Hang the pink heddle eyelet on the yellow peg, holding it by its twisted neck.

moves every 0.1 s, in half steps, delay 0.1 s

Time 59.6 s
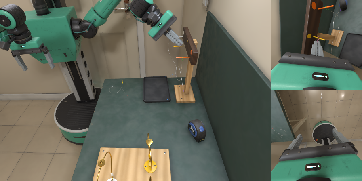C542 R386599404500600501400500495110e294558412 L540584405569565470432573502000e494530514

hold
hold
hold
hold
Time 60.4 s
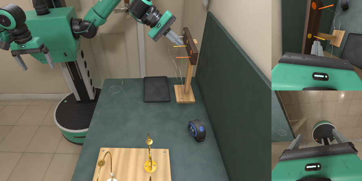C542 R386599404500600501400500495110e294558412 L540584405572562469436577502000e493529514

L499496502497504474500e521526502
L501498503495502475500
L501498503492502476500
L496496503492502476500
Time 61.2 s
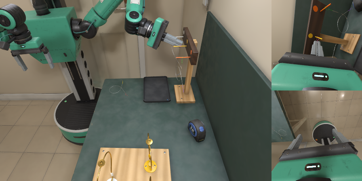C542 R386599404500600501400500495110e294558412 L540584405588531463465594497000e495532513

hold
hold
L498496504
hold
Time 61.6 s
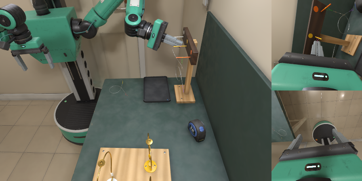C542 R386599404500600501400500495110e294558412 L540584405588529463468595496000e496533513

hold
hold
hold
hold
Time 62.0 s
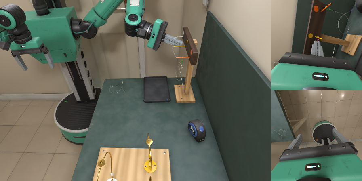C542 R386599404500600501400500495110e294558412 L540584405588529463468595496000e496533513

hold
L497498501494500499500
L497500501487500500500
L497502501479500501500
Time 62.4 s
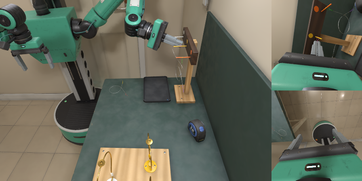C542 R386599404500600501400500495110e294558412 L540584405588528462468595494000e496533513

L498500499475500501500
L498500499473500500500
L497502501475500501500
L497502501475500501500
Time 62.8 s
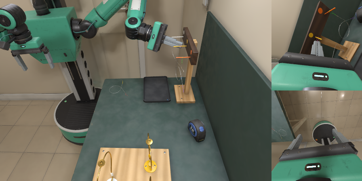C542 R386599404500600501400500495110e294558412 L540585405588520458467591475000e502541516

L498500499475500501500
L498500499478500500500e516526499
L497500501482500500500
L497498501489500499500
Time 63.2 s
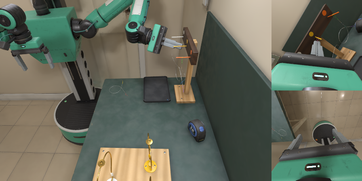C542 R386600404500600501400500495110e294558412 L540586404588513454466585460000e505547517

L497498501494500499500
hold
hold
hold
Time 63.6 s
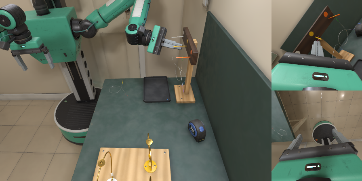C542 R386599404500600501400500495110e294558412 L540586404588511454466583456000e506548517

hold
hold
hold
L498498504
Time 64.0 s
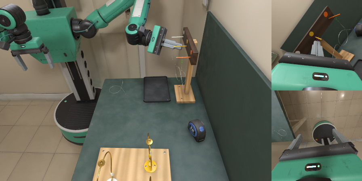C542 R386599404500600501400500495110e294558412 L540586404588511454466583456000e506548517

L498500504
hold
hold
hold
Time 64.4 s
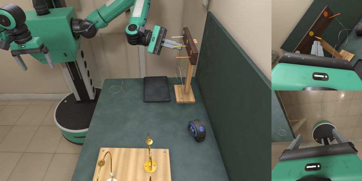C542 R386599404500600501400500495110e294558412 L540586404588511454467583456000e506548517

hold
L498498504500500500522
hold
hold
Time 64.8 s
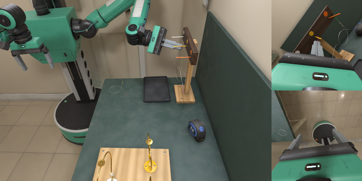C542 R386600404500600501400500495110e294558412 L540587404588511454466583456014e506548517

hold
hold
hold
hold
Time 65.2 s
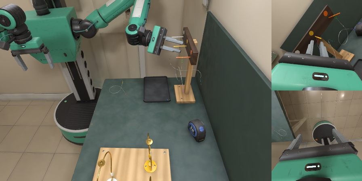C542 R386599404500600501400500495110e294558412 L540587404588511454466583456022e506548517

L495498502
L489498504
L481498506
L471496508
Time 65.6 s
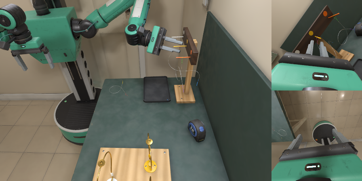C542 R386599404500600501400500495110e294558412 L540587404588511454466583456022e506548517

L459496511
L445496513e498492490
L435496514e496490487
L429498516e496492485
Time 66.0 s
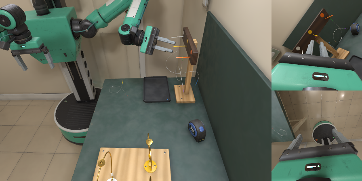C542 R386599404500600501400500495110e294558412 L531587406588511454466583456022e506547516

L439498514e497496483
L454498511e499496484
L471498508
L482498505
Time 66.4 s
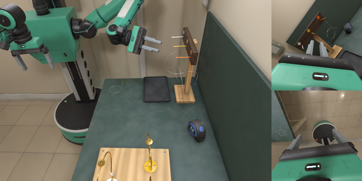C542 R386599404500600501400500495110e294558412 L518587409588511454466583456022e505545514

hold
L496496503
hold
hold
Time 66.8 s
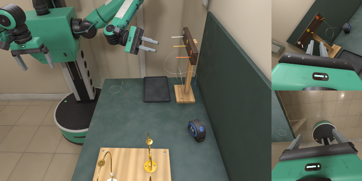C542 R386600404500600501400500495110e294558412 L516587409588511454466583456022e505545513

hold
hold
hold
hold
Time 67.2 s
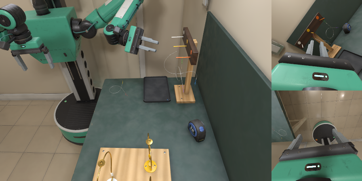C542 R386599404500600501400500495110e294558412 L516587409588511454466583456022e505545513

hold
hold
hold
hold
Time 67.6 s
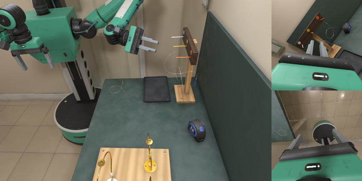C542 R386599404500600501400500495110e294558412 L516587409588511454466583456022e505545513

hold
hold
hold
hold
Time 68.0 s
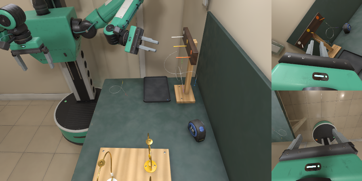C542 R386599404500600501400500495110e294558412 L516587409588511454466583456022e505545513

hold
hold
hold
hold
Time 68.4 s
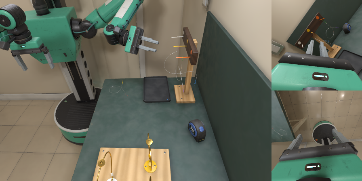C542 R386599404500600501400500495110e294558412 L516587409588511454466583456022e505545513

hold
hold
hold
hold
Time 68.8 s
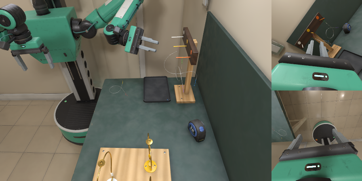C542 R386599404500600501400500495110e294558412 L516587409588511454466583456022e505545513

done
